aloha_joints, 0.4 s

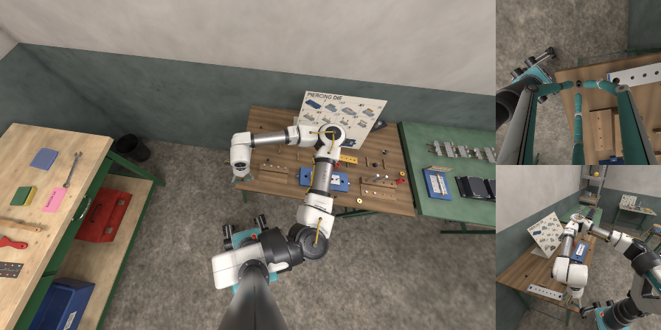R joints 107 37 -101 117 -85 83 -37, 416 -61 39, 0 0 -100, 44 -90 0, 24, tips 0 -18 200, 16 9 200, -16 9 200. Torso joints 259. Base. Camera 137 -21 938, 36 -9 -93, -26 -97 0
[1.862, 0.651, -1.755, 2.042, -1.487, 1.444, -0.648, 0.13, 0.000, -0.018, 0.200, 0.016, 0.009, 0.200, -0.016, 0.009, 0.200, 0.259, 0.000, 0.000, 0.000]

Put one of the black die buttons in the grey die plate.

[1.828, 0.648, -1.773, 2.040, -1.529, 1.420, -0.643, 0.14, 0.000, -0.018, 0.200, 0.016, 0.009, 0.199, -0.016, 0.009, 0.200, 0.259, 0.000, 0.000, 0.000]
